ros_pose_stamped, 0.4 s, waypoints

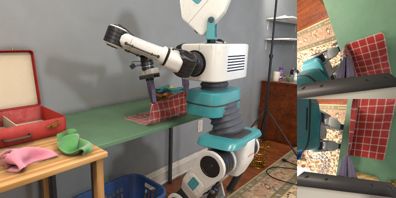R 308 -136 144, -21 7 -98, 98 -3 -21, 2. L 310 154 132, -20 -4 -98, 96 -19 -19, 2. Base. Camera -621 1139 421, 69 -70 -20, -71 -70 0
right_pose: {position: {x: 0.3085, y: -0.1359, z: 0.1444}, orientation: {x: -0.715, y: -0.690, z: 0.050, w: 0.100}}
right_gripper: {position: 0.0017}
left_pose: {position: {x: 0.3104, y: 0.1543, z: 0.1321}, orientation: {x: -0.767, y: -0.633, z: 0.092, w: 0.048}}
left_gripper: {position: 0.0020}
base: {forward: 0.0000, left: 0.0000, turn_left: 0.000}

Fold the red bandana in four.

right_pose: {position: {x: 0.3383, y: -0.1359, z: 0.1467}, orientation: {x: -0.712, y: -0.694, z: 0.046, w: 0.100}}
right_gripper: {position: 0.0000}
left_pose: {position: {x: 0.3378, y: 0.1544, z: 0.1341}, orientation: {x: -0.756, y: -0.646, z: 0.090, w: 0.051}}
left_gripper: {position: 0.0000}
